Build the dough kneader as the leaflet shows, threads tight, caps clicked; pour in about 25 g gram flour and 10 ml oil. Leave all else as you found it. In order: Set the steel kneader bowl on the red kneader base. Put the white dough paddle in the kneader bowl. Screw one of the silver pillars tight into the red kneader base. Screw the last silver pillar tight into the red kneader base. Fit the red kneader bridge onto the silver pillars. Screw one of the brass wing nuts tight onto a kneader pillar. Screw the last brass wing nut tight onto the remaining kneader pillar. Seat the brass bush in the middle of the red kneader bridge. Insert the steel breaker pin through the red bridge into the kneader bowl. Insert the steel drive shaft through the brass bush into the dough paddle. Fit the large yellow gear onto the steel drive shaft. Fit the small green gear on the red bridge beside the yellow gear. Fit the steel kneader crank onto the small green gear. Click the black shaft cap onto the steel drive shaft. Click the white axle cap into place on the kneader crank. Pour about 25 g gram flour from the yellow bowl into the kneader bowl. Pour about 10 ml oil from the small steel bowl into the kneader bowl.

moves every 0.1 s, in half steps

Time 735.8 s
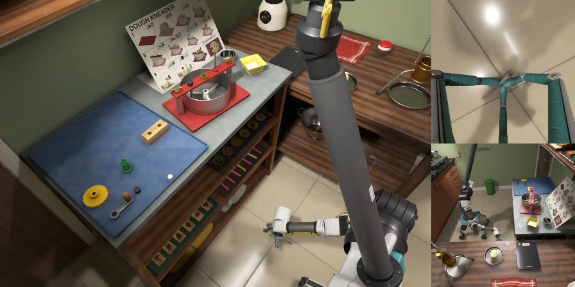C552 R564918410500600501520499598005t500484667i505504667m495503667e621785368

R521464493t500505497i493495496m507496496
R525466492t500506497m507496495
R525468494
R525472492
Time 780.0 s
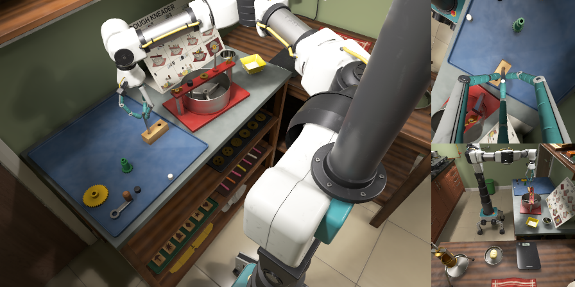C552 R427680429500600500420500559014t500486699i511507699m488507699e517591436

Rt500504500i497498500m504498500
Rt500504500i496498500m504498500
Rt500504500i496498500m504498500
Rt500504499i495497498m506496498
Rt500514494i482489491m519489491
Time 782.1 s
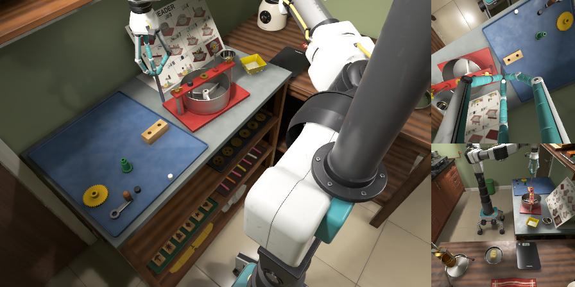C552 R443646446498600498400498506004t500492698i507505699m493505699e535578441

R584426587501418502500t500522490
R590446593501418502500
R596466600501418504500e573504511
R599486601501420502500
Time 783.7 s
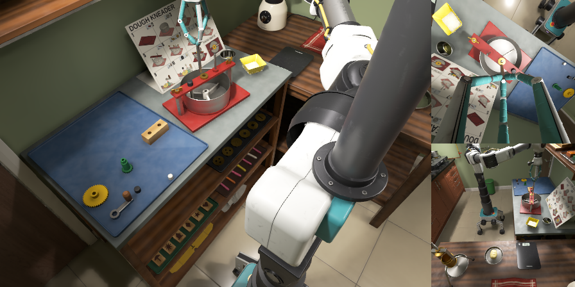C552 R475643480496600496435495424004t500492698i507505699m493505699e560583444

Rt500522491i467481481m533481481
hold
hold
hold
R509502495500498500500
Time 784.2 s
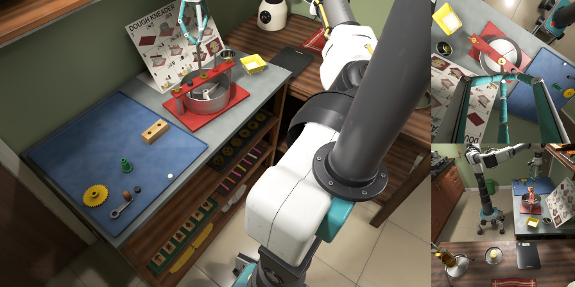C552 R475644480497600496435495424004t500492698i507505699m493505699e560584444

R517506493498496501500
R520510491
R517512493498496501500e515500500
Re508500500
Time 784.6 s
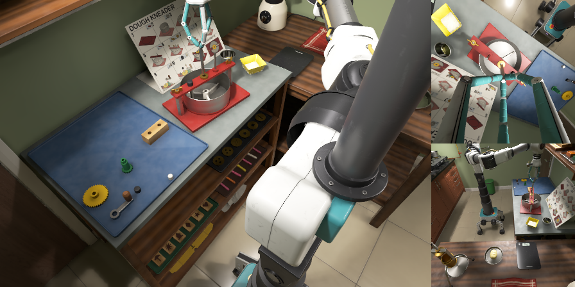C552 R477646479496600495437494422004t500492698i507505699m493505699e563584444

hold
hold
hold
hold
hold
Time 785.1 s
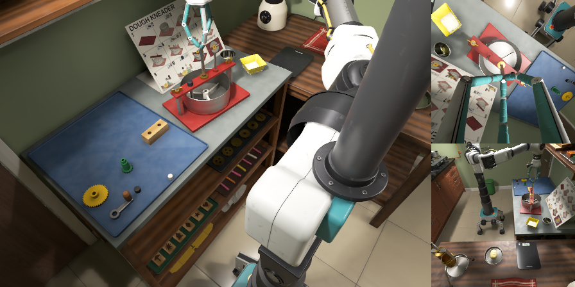C552 R478646479496600495437494422004t500492698i507505699m493505699e564584444

hold
R501496497
R502498499
hold
R501500497
R501500496
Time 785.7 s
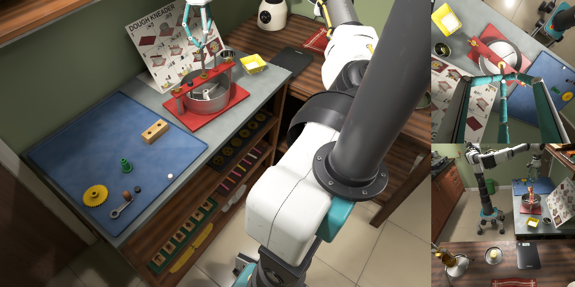C552 R478647480496600495437494422004t500492698i507505699m493505699e564584444

R501502496
R501504496
R501506496t500521492
hold
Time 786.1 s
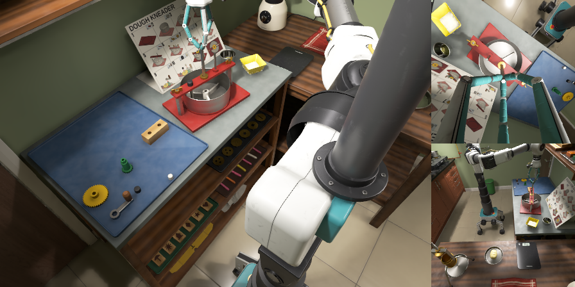C552 R478648479496600495437494422004t500492698i507505699m493505699e564585444

hold
hold
hold
hold
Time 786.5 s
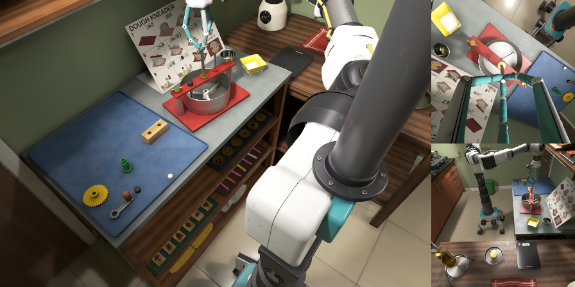C552 R478648479496600495437494422004t500492698i507504699m493504699e564585444

hold
R501506496
R501518496502500499500
R500540494
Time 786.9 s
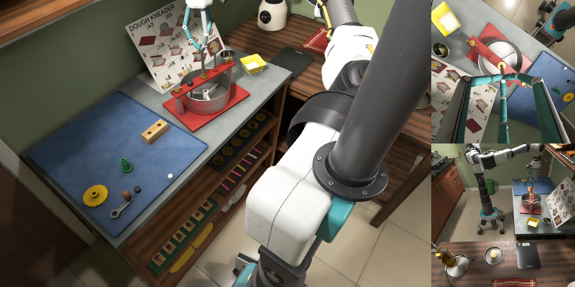C552 R478649479496600495437494422004t500492698i507504699m493504699e564585444

R498554494504500499500
R498566494504500499500
R500568494506500498500
R500556494
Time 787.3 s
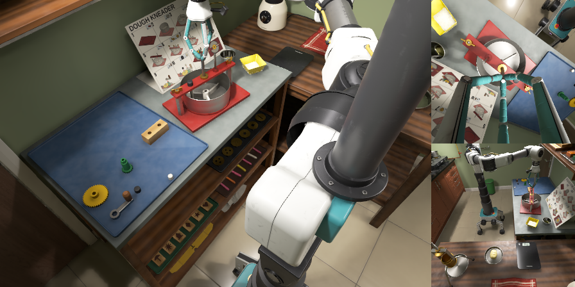C552 R477658479497600497437496422004t500492698i507504699m493504699e564589444

R500542494504498501500
R501524496
R501514496
R501506496
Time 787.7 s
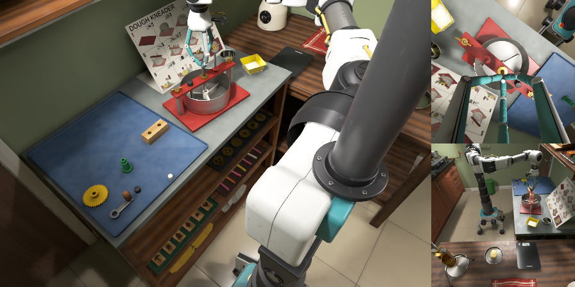C552 R478666479497600499438497422004t500492698i507504699m493504699e565591445

R501506496e497498499
R501506496
R499508496
hold
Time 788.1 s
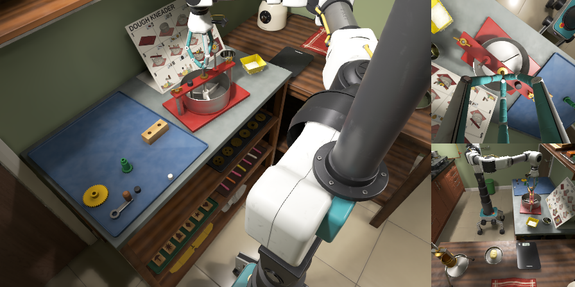C552 R478668479497600499438497422004t500492698i507504699m493504699e565591445

R499502498
R501498497
hold
hold
hold
